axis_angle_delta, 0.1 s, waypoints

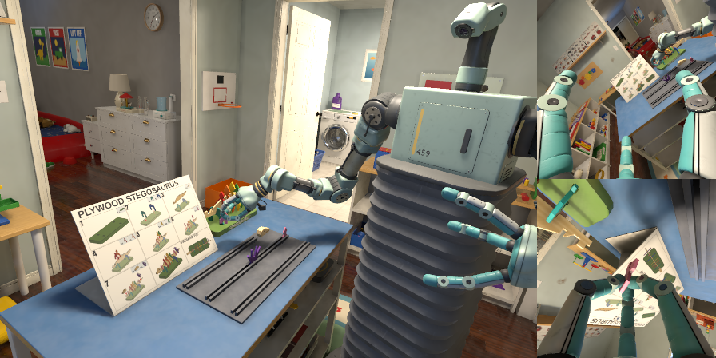R 373 -580 143, 57 -51 -65, 67 74 1, 1, tips 0 -11 146, 6 5 144, -5 5 145. L 437 149 415, 12 -99 -7, -98 -11 -16, 142, tips 0 82 147, 71 -41 147, -71 -41 147. Base. Camera 989 287 652, -65 -69 -32, -74 67 7

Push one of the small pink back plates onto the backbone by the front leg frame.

right position: -1.3 -3.6 0.7; rotation: -0.03 0.02 -1.00 8.2; gripper: 1.8; thumb: 0.0 2.3 -1.4; index: -2.2 -1.4 -1.9; middle: 2.3 -1.6 -2.0
left position: 0.0 -0.1 0.0; rotation: 0.34 -0.94 -0.04 0.1
base: 0.0 0.0 0.0
